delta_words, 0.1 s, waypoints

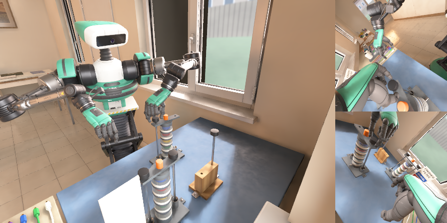R -261 368 586, 0 100 -1, 89 -1 -46, 49, tips 15 3 124, 15 90 125, 6 44 75, -10 40 66, -22 39 59. L -69 327 670, -1 100 0, 85 1 52, 26, tips 15 -18 124, 15 -75 126, 6 -43 74, -10 -40 66, -22 -39 59. Base. Camera 583, -2 41 91, 100 5 0

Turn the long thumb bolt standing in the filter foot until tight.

R down 1 tipaway 1t500500500i500500500m500500500r500500498l500500500 L right 0 ccw 6t500501500i500499500m500500499r500500500l500500500 B500500500
